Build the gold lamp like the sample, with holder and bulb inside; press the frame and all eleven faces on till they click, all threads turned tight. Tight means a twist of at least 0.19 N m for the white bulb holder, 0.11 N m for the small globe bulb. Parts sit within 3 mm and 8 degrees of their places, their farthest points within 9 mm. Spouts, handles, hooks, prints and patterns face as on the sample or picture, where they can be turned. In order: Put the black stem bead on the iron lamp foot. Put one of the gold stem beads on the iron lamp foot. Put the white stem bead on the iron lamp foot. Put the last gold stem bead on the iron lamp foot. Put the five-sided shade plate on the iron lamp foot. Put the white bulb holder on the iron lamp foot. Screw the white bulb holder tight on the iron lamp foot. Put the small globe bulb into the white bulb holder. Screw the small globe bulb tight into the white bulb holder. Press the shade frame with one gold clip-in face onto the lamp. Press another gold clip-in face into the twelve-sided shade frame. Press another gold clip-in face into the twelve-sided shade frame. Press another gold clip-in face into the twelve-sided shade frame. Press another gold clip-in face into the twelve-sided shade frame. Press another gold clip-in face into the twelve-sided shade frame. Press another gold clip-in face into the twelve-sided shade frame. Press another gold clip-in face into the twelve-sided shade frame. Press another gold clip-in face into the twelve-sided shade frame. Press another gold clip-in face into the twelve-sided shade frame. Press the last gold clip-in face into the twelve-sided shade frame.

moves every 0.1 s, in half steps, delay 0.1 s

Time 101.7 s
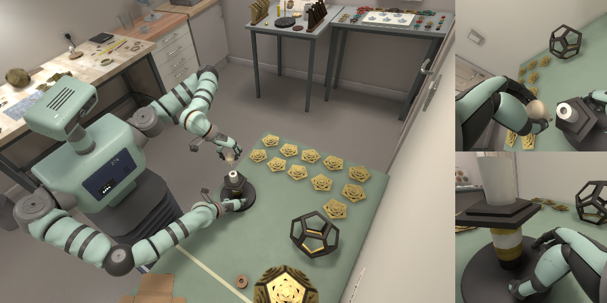C546 R474724394509570571599498489046t515500603i513580604m505537562e391677322 L475673407499600499400499507031t514484604i518440605m504440605e459631484

L503510468495500503500
Rt495500500 L503516476
L501520490t499489498m500504499
Rt495500500 L501520498498500499500
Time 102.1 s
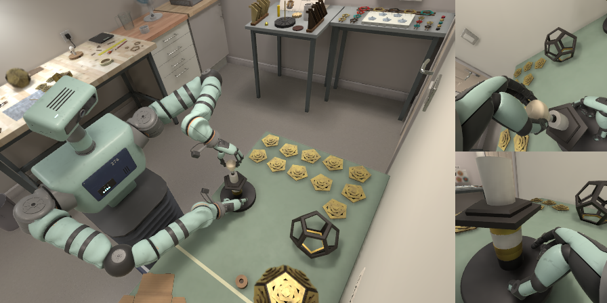C546 R474724394509570571599498489046t515500603i513580604m505537562e391678322 L476677402498600497400498507031t514484604i518440605m504440605e462634480

L500518500
Rt495499500i497502499 L500512500
L500508500
hold
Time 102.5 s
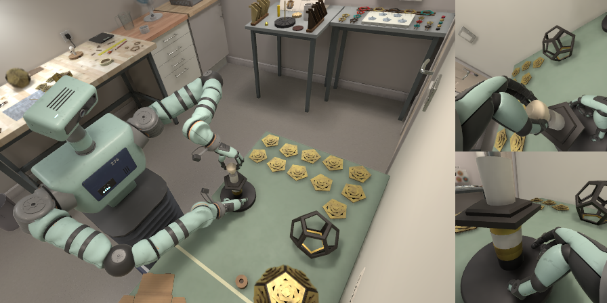C546 R474724394509570571599498489046t515500603i513580604m505537562e391678322 L476680401498600496400498507032t514485604i518441605m504440605e463636479

Ri496501499
hold
Rt494497499
Ri496500499 L501502502499502502500
L502502501500516500500
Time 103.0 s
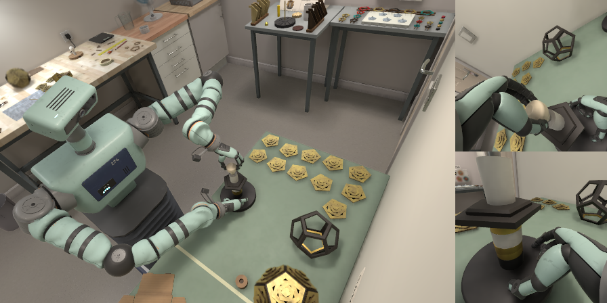C546 R474724394509570571599499489046t515500603i513581603m505537562e391677322 L476680401498600496400498507032t514485604i518441605m504440605e463636479

L502504501500534500500
Rt495497500 L501502502502550501500
Ri496499500 L502502501502564501500
Rt495498500 L502504501499580502500
